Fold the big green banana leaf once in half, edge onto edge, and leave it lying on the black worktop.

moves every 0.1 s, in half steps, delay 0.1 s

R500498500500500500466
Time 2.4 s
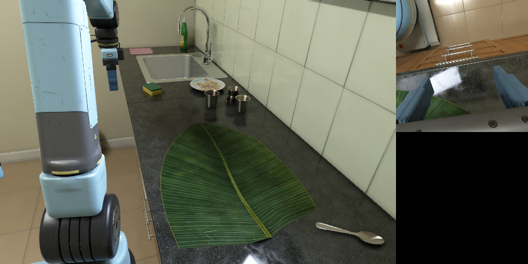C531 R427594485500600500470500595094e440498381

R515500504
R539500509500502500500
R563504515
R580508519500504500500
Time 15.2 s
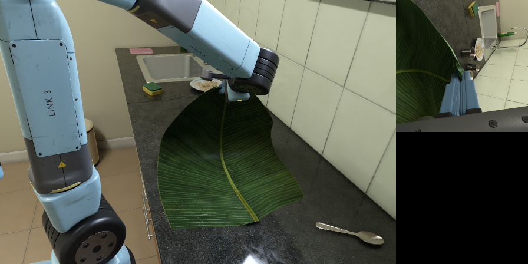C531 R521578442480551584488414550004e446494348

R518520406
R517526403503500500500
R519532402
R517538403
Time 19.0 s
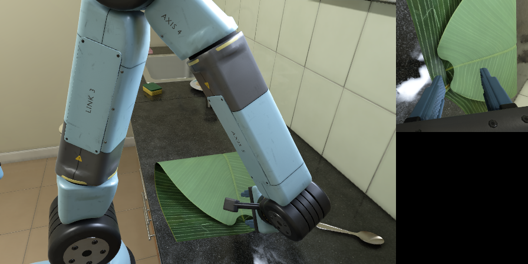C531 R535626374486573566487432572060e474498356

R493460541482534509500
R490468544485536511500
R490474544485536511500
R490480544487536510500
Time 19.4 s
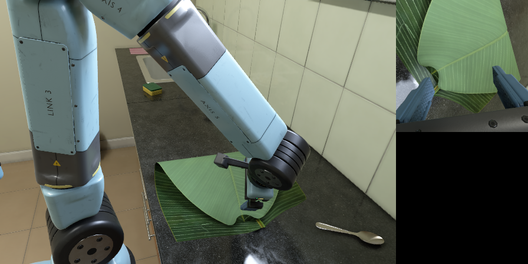C531 R533617383495581558509443581094e453495348

R490482544487536510500
R490486544487536510500
R487492544484536510500
R487496544484536510500
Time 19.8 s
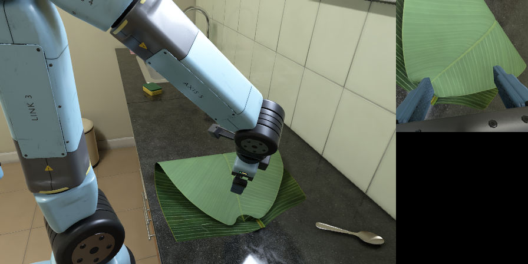C531 R531613392503587549535453581094e444494344

R489498545484536510500
R489500545484534510500
R486502548483534512500
R485504547483534512500
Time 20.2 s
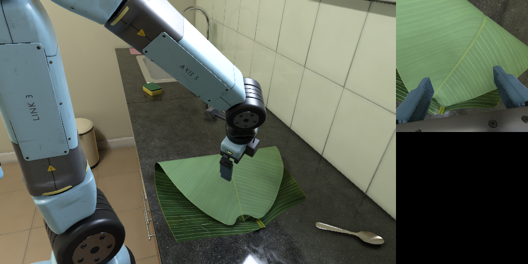C531 R529613402508593536558466574094e441494344

R485508547484534510500
R484510549484536510500
R484512551482536509500
R484516551481534510500
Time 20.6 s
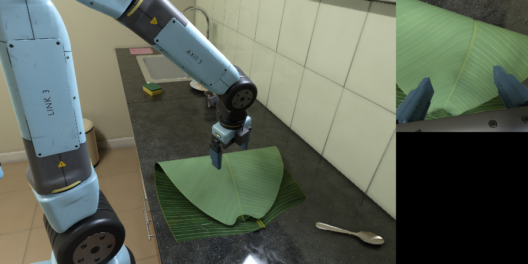C531 R526615412508597522577480560094e445494349

R484518551483534512500
R484520549484532510500
R484520544485530509500
R485522540488526508500
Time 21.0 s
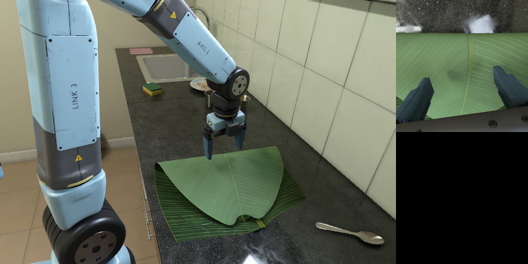C531 R522620423504600508591493541094e454495358

R489520532491522505500
R494510521495512503500
R496502507
hold
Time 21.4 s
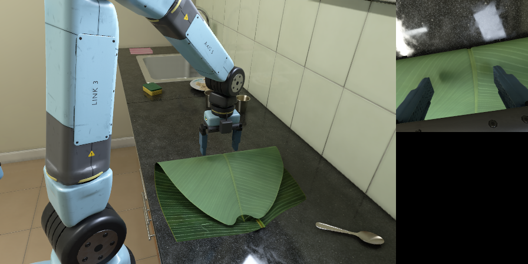C531 R520624430500600500596500527094e460496365

hold
R498520499
R498544499
R500554500
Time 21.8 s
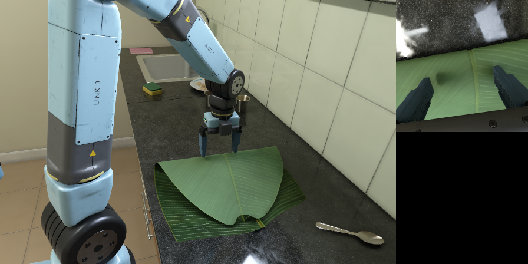C531 R520627430500600500596500527094e461497366

R500546500
R500538500
R498528499
R498516499
